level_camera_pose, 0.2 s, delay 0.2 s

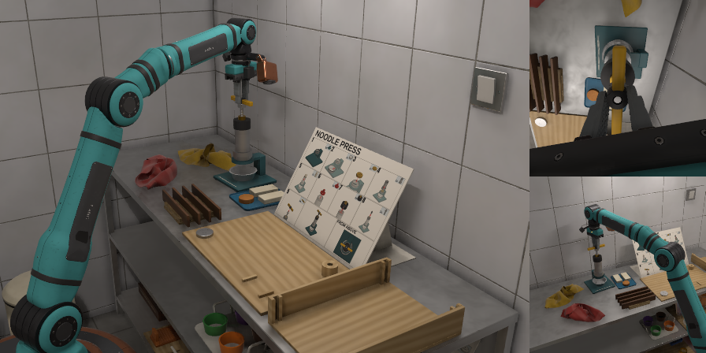R -79 465 1893, 0 100 0, 64 0 77, 24. Camera 767, 0 37 93, 100 0 0
R480616723500600500564500577024

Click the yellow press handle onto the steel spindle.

R480616724500600500564500577050
